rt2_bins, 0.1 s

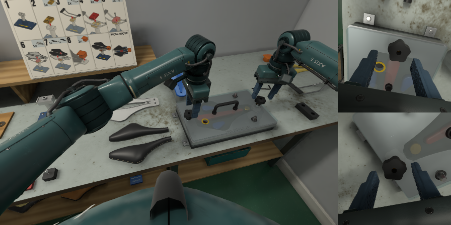R 584 -363 920, 0 0 -100, 4 100 0, 52. L 502 -79 933, 0 0 -100, 97 23 0, 52. Base. Head 0 47. Camera 109 0 1332, 68 0 -73, 0 -100 0

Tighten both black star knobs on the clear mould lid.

0 128 128 128 128 128 128 135 128 128 128 128 129 129 133 128 128 128 128 128
